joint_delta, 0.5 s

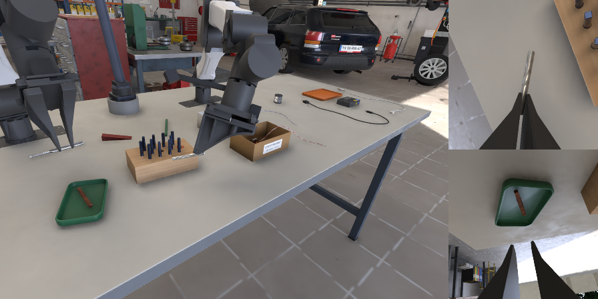R joints 12 -18 131 28 96 9, 363 -249 97, 64 2 -77, -1 100 2, 17. L joints 29 53 44 61 70 76, 499 -53 86, 15 -47 -87, -65 62 -44, 5. Camera 840 -310 318, -63 61 -48, 67 74 6

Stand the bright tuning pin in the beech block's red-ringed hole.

L500366650414543198495
